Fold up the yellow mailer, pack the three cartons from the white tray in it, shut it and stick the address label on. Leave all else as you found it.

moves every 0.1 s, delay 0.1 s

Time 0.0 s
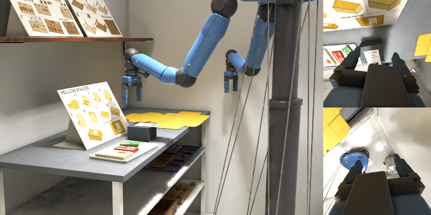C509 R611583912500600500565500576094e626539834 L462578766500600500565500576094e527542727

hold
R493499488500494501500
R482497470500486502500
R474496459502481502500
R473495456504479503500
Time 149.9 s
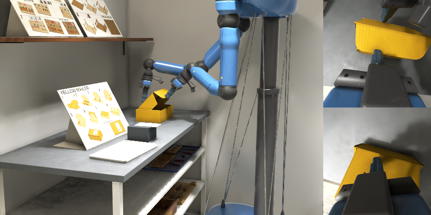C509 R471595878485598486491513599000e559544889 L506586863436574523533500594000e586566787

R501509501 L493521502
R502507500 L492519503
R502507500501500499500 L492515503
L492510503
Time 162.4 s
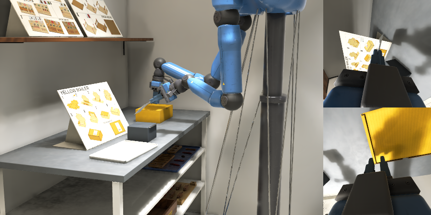C509 R490592853490599504536500593020e569558828 L484580790418548530545588483000e576566707

L507503547
L510503538
L510502527
L507501514
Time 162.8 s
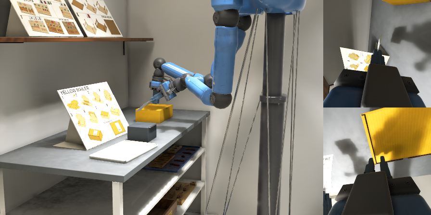C509 R490592853490599504536500593020e569558828 L486581810419550530546587482000e567566722

hold
hold
hold
L500500500500501500500
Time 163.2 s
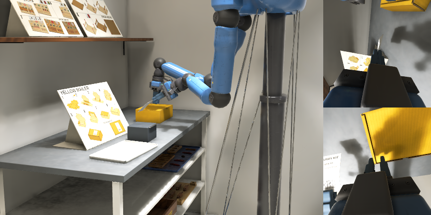C509 R490592853490599504536500593020e569558828 L488582814419550530547587482000e566566724

hold
B501497500
B503489500
B505477500
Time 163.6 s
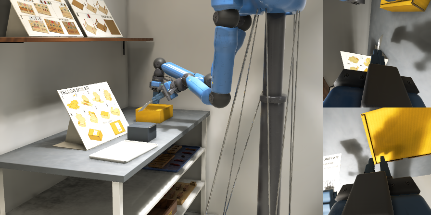C509 R490592853490599504536500593020e569558828 L487582814419550531546587482000e567566724

B507465500
B510455501
L501500506 B512448501
B513443500
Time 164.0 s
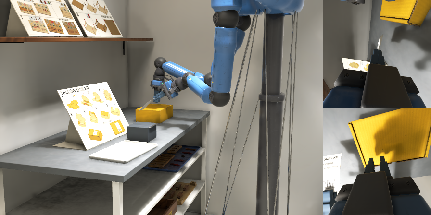C509 R492592867490599504535500593020e571558843 L489581828419550531546587482000e568566739

B514440500
B514440501
B513442501
B512447500
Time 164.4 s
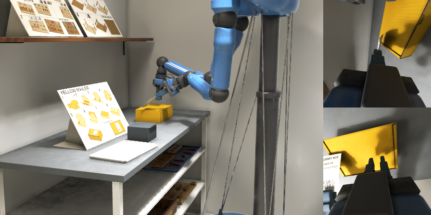C509 R495592894490599504535500594020e574558869 L492582856419550531546587482000e571566765

B511454500
B508463500
B506473500
B503486500
